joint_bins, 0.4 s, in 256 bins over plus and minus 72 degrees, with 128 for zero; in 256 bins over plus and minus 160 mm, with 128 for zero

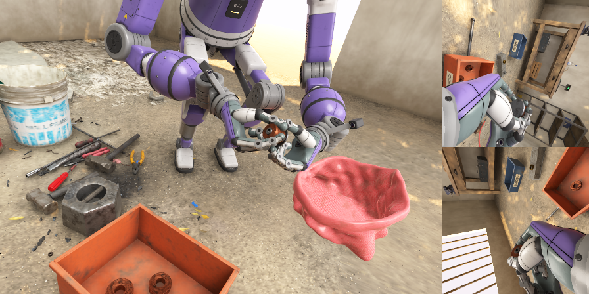R joints 35 25 -38 114 -63 -24 -148, 539 -27 458, 66 68 32, 67 -34 -66, 1, tips 17 35 123, 17 56 123, 6 46 60, -11 43 56. L joints 45 18 -23 89 117 -43 41, 527 -19 441, 4 -86 51, -67 35 65, 25, tips 15 -19 124, 15 -75 125, 6 -44 74, -10 -40 66. Torso joints 18. Camera 881 -257 652, -80 29 -52, 24 96 16

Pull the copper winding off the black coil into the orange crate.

128 128 128 128 128 128 128 0 128 128 128 128 128 128 128 128 128 128 128 128 128 128 128 128 128 128 128 55 128 124 128 128 132 128 128 128 128 128 128 128 128
